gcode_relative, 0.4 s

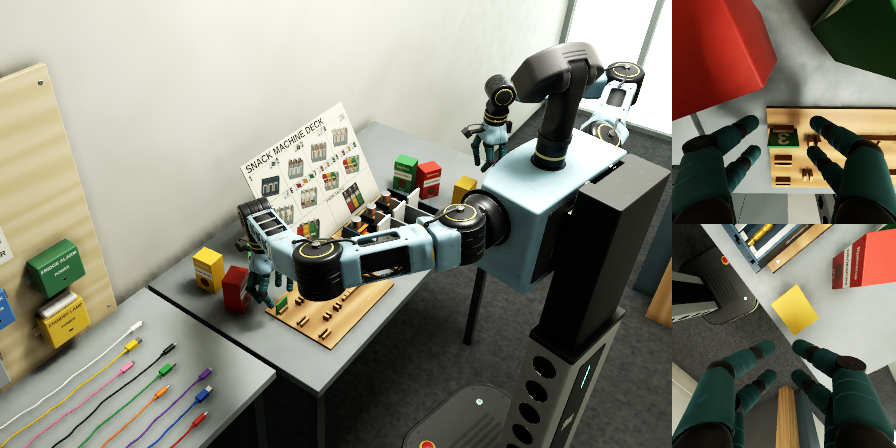R 362 -269 965, 0 0 -100, 92 -39 0, 16, tips 18 -16 131, 19 16 131, -19 16 131, -19 -16 131. L 442 415 857, -17 -3 -98, 20 -98 0, 51, tips 19 34 131, 19 -34 131, -19 -34 131, -19 34 131. Base. Camera -464 1039 1948, 58 -52 -63, -67 -75 1

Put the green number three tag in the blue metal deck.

T1 G91 G1 X0.0 Y0.0 Z0.0 A0.0 B0.0 C0.0 S16.2
T2 G91 G1 X-2.6 Y-0.7 Z-14.0 A0.0 B0.0 C0.0 S40.5
T2 M100 (thumb) 0.0 -4.4 0.0
T2 M100 (index) 0.0 4.7 -0.1
T2 M100 (middle) 0.0 4.7 0.1
T2 M100 (ring) 0.0 -5.5 0.0
